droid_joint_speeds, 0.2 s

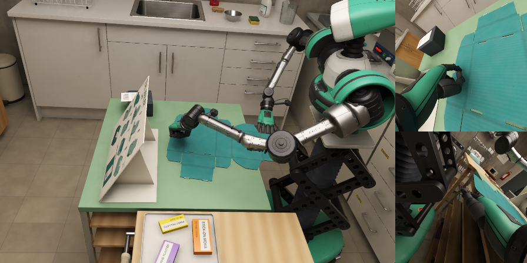R joints 45 78 -95 123 122 -20 -95, 220 -140 729, 1 26 -97, 5 97 26, 28, tips 55 104 74, 27 141 100, 4 153 102, -17 142 101, -39 120 89. L joints 61 19 -53 61 66 -62 -29, 616 64 816, -4 6 -100, -56 83 7, 0, tips 33 -78 95, 29 -110 121, 5 -40 64, -10 -38 58, -22 -38 55. Torso joints 256. Base. Camera 572 1133 1683, -1 -80 -60, -99 -5 9

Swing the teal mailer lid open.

[0.00, 0.00, 0.00, 0.00, 0.00, 0.00, 0.00, 0.71, 0.000, 0.000, 0.000, 0.000, 0.000, 0.000, 0.000, 0.000, 0.000, 0.000, 0.000, 0.000, 0.000, 0.000, 0.000, 0.01, -0.01, -0.01, -0.02, -0.01, 0.00, 0.00, 1.00, 0.000, 0.000, 0.000, -0.006, 0.004, -0.001, 0.000, 0.000, 0.000, 0.000, 0.000, 0.000, 0.000, 0.000, 0.000, 0.000, 0.000, 0.000, 0.00]
